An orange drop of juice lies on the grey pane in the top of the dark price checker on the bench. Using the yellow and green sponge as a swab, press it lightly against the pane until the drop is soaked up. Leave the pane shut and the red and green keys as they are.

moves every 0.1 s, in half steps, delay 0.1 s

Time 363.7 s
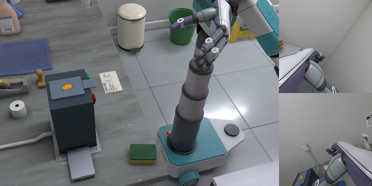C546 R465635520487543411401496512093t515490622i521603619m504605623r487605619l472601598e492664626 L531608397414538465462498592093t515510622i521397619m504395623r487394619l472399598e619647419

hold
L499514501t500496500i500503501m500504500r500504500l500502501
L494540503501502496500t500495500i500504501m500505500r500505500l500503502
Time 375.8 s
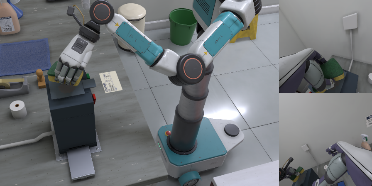C546 R465635520487543411401496512093t515490622i521603619m504605623r487605619l472601598e492664626 L450666433466594502532510594047t517487623i521425623m504425623r487430620l472429608e544667442

L501426501
L501440501
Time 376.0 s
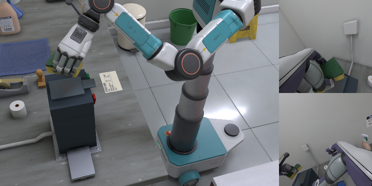C546 R465635520487543411401496512093t515490622i521603619m504605623r487605619l472601598e492664626 L450658433466594502532510594047t517487623i521425623m504425623r487430620l472429608e541663442

L501466499
hold
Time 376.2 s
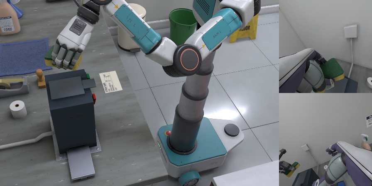C546 R465635520487543411401496512093t515490622i521603619m504605623r487605619l472601598e492664626 L450653433466594502532510594047t517487623i521425623m504425623r487430620l472429608e540660442

L500500500
hold
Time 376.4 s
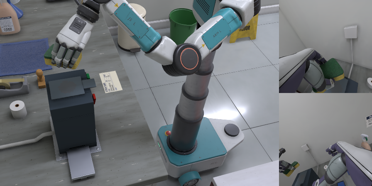C546 R465635520487543411401496512093t515490622i521603619m504605623r487605619l472601598e492664626 L450653433466594502532510594047t517487623i521425623m504425623r487430620l472429608e540660442

L501498501
hold
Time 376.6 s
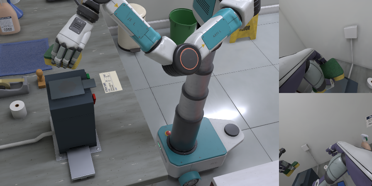C546 R465635520487543411401496512093t515490622i521603619m504605623r487605619l472601598e492664626 L450653433466594502532510594047t517487623i521425623m504425623r487430620l472429608e540660442

hold
L503498500
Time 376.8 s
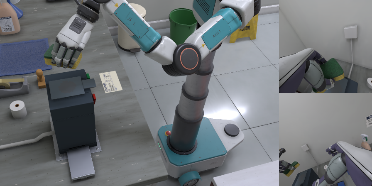C546 R465635520487543411401496512093t515490622i521603619m504605623r487605619l472601598e492664626 L450653433466594502532510594047t517487623i521425623m504425623r487430620l472429608e540660442

hold
L501498501
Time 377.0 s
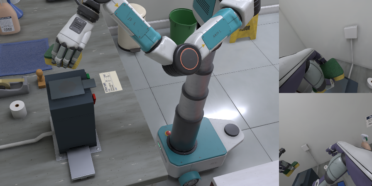C546 R465635520487543411401496512093t515490622i521603619m504605623r487605619l472601598e492664626 L450653433466594502532510594047t517487623i521425623m504425623r487430620l472429608e540660442

hold
hold
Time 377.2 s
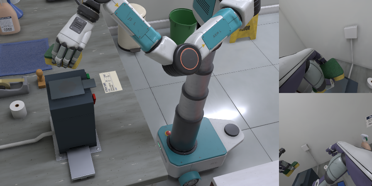C546 R465635520487543411401496512093t515490622i521603619m504605623r487605619l472601598e492664626 L450653433466594502532510594047t517487623i521425623m504425623r487430620l472429608e540660442

L525506491e523508481
L550514478500498500500e544518467
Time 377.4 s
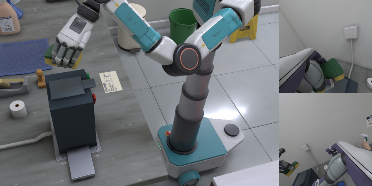C546 R465635520487543411401496512093t515490622i521603619m504605623r487605619l472601598e492664626 L452654433466594501532510594047t517487623i521425623m504425623r487430620l472429608e542661441

L572522469500494500500e558526461
L584528468501492501500
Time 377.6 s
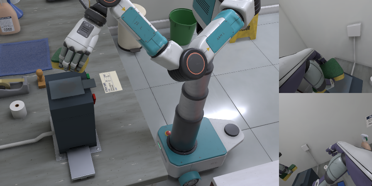C546 R465635520487543411401496512093t515490622i521603619m504605623r487605619l472601598e492664626 L459656429465594501530511595047t517487623i521425623m504425623r487430620l472429608e548663436

L591536472500490500500
L592542477500490500500
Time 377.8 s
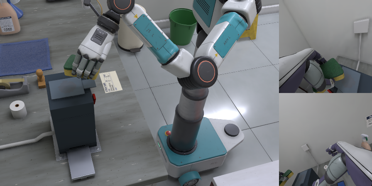C546 R465635520487543411401496512093t515490622i521603619m504605623r487605619l472601598e492664626 L467659427465594500528511595047t517487623i521425623m504425623r487430620l472429608e552666434

L593550479501488499500
L590556482501488499500
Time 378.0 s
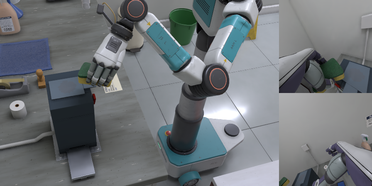C546 R465635520487543411401496512093t515490622i521603619m504605623r487605619l472601598e492664626 L479666424465594498523511597047t517487623i521425623m504425623r487430620l472429608e566672429

L583566484501490499500
L577572487500490500500e597520483
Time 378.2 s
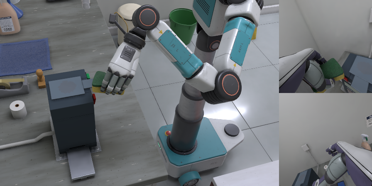C546 R465635520487543411401496512093t515490622i521603619m504605623r487605619l472601598e492664626 L489673422465594497519510598047t517487623i521425623m504425623r487430620l472429608e577675427

L572578487499488499500e594514486
L565584486500488497500e589512492
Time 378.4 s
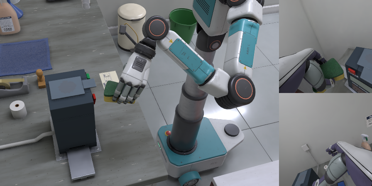C546 R465635520487543411401496512093t515490622i521603619m504605623r487605619l472601598e492664626 L497681420465594495514511598047t517487623i521425623m504425623r487430620l472429608e588677425

L553592487501490499500e579510500
L546594485500490500500e571508503
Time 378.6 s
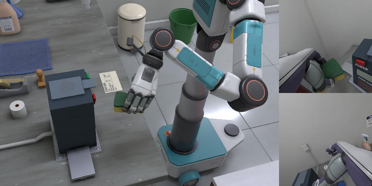C546 R465635520487543411401496512093t515490622i521603619m504605623r487605619l472601598e492664626 L503692419466594494511511599047t517487623i521425623m504425623r487430620l472429608e597678425

L542596484500488500500e558510508
L536598484500488500500e547514511
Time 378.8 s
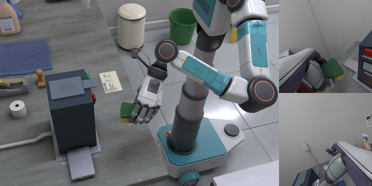C546 R465635520487543411401496512093t515490622i521603619m504605623r487605619l472601598e492664626 L508702417466594492506511599047t517487623i521425623m504425623r487430620l472429608e604679426

L529600483500490500500e536520514
L523602484501490499500e525526517
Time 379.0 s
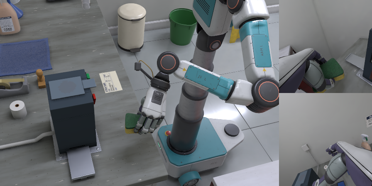C546 R465635520487543411401496512093t515490622i521603619m504605623r487605619l472601598e492664626 L511714415466594491502511599047t517487623i521425623m504425623r487430620l472429608e609681427

L519600485501492499500e518528519
L514594488500496500500e514528521
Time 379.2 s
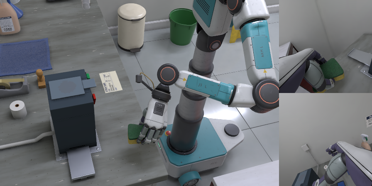C546 R465635520487543411401496512093t515490622i521603619m504605623r487605619l472601598e492664626 L513725413467594491499510600047t517487623i521425623m504425623r487430620l472429608e611684429

L508582491e508526518
L505568494
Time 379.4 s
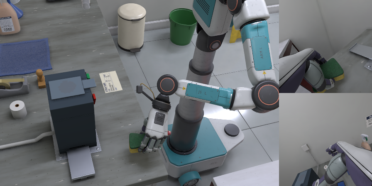C546 R465635520487543411401496512093t515490622i521603619m504605623r487605619l472601598e492664626 L514735412467594490499510599047t517487623i521425623m504425623r487430620l472429608e612687431

L503548497
L503532500
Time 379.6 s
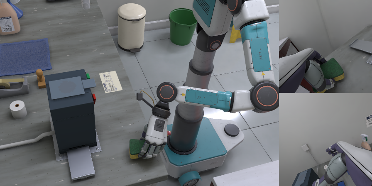C546 R465635520487543411401496512093t515490622i521603619m504605623r487605619l472601598e492664626 L514741412467594490499510599047t517487623i521425623m504425623r487430620l472429608e612689433

L501516499
L500504500
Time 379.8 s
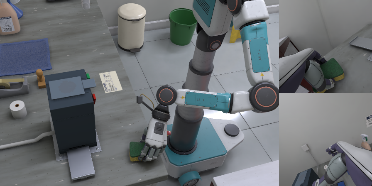C546 R465635520487543411401496512093t515490622i521603619m504605623r487605619l472601598e492664626 L514743412467594490499510599047t517487623i521425623m504425623r487430620l472429608e612690434

hold
hold
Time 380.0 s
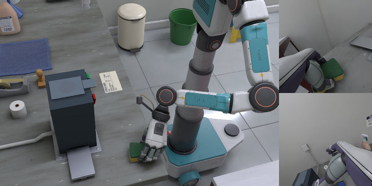C546 R465635520487543411401496512093t515490622i521603619m504605623r487605619l472601598e492664626 L514743412467594490499510599047t517487623i521425623m504425623r487430620l472429608e612690434

hold
hold
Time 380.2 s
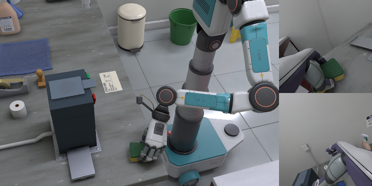C546 R465635520487543411401496512093t515490622i521603619m504605623r487605619l472601598e492664626 L514743412467594490499510599047t517487623i521425623m504425623r487430620l472429608e612690434

hold
hold
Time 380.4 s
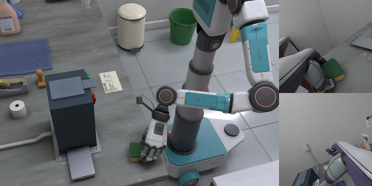C546 R465635520487543411401496512093t515490622i521603619m504605623r487605619l472601598e492664626 L514743412467594490499510599047t517487623i521425623m504425623r487430620l472429608e612690434

L500500500t498497500i500501500m500499500r500499500l500499500
Lt498503500i500493500m500492500r500490501l500489499
